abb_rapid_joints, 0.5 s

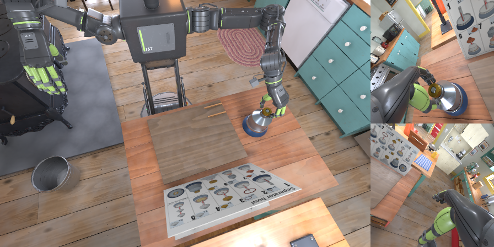R joints 8 121 30 111 -66 79 -146, 369 -325 383, 0 0 -100, 100 0 0, 96, tips 15 -12 123, 21 106 124, 4 106 125, -13 107 122, -28 104 102. L joints 115 73 -109 104 67 -73 60, 507 425 160, 0 -1 -100, -89 -45 0, 42, tips 15 -18 124, 24 -75 125, 7 -76 125, -10 -41 66, -22 -40 58. Torso joints 398. Base. Camera 825 -19 827, -43 10 -90, 19 98 1
T_ROB_R: MoveAbsJ [7.7,120.7,30.4,110.9,-65.7,78.6,-146.0], vmax, fine, tool0;
T_ROB_R: g_MoveTo 96.0;
T_ROB_R: Set_thumb [14.9,-12.0,123.1];
T_ROB_R: Set_index [21.1,105.6,124.2];
T_ROB_R: Set_middle [3.9,106.3,125.3];
T_ROB_R: Set_ring [-12.5,106.7,121.6];
T_ROB_R: Set_little [-28.1,104.4,102.2];
T_ROB_L: MoveAbsJ [114.7,73.5,-108.7,103.6,66.5,-72.8,60.2], vmax, fine, tool0;
T_ROB_L: g_MoveTo 42.2;
T_ROB_L: Set_thumb [15.1,-18.1,124.2];
T_ROB_L: Set_index [24.1,-75.1,125.0];
T_ROB_L: Set_middle [6.6,-75.6,125.1];
T_ROB_L: Set_ring [-9.9,-40.8,65.6];
T_ROB_L: Set_little [-22.0,-39.9,58.4];
Set_torso [398.3];
Set_base [0.0,0.0,0.0];

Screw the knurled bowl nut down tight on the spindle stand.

T_ROB_L: MoveAbsJ [114.2,74.8,-107.8,101.8,69.9,-68.8,50.4], vmax, fine, tool0;
T_ROB_L: g_MoveTo 30.7;
T_ROB_L: Set_thumb [15.4,-24.3,123.8];
T_ROB_L: Set_index [24.1,-69.1,125.0];
T_ROB_L: Set_middle [6.6,-68.6,125.1];
T_ROB_L: Set_ring [-9.9,-39.9,65.7];
T_ROB_L: Set_little [-21.4,-39.4,58.9];
Set_base [0.0,0.1,0.0];
